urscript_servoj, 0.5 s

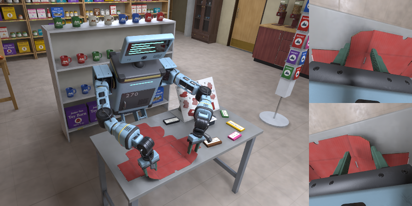R joints 102 16 -79 49 84 -80 23, 654 -143 56, -2 18 -98, 12 -98 -18, 52. L joints 103 31 -86 74 85 -74 49, 606 175 56, 4 -19 -98, 13 -97 19, 52. Torso joints 390. Base. Camera 1466 -546 1014, -78 39 -49, 43 90 4
servoj([1.7845, 0.2821, -1.3818, 0.8510, 1.4630, -1.3982, 0.4083]) # right
rq_move(134) # right
servoj([1.7925, 0.5456, -1.4927, 1.2915, 1.4825, -1.2961, 0.8618]) # left
rq_move(134) # left
set_torso([0.390])
set_base([0.000, 0.000, 0.0000])

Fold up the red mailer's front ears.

servoj([1.7644, 0.2696, -1.2593, 0.8744, 1.5792, -1.3940, 0.3937]) # right
rq_move(138) # right
servoj([1.7653, 0.5304, -1.3820, 1.3030, 1.5767, -1.2169, 0.8316]) # left
rq_move(138) # left
set_base([0.000, 0.000, -0.0001])
